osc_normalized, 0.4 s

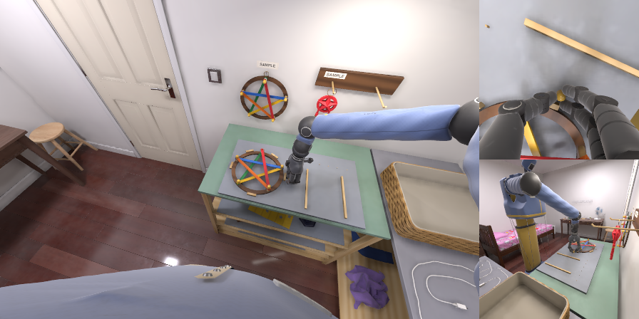R 727 -105 43, 0 -1 -100, -94 -34 0, 6, tips 0 -15 176, 15 14 178, -15 12 178. Base. Camera 132 15 886, 60 17 -78, 27 -96 0

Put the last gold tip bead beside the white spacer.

[0.036, 0.043, 0.280, 0.026, -0.133, 0.002, 1.00, 0.000, 0.000, 0.000, 0.000, 0.000, 0.000, 0.000, 0.000, 0.000, 0.000, 0.000, 0.000]
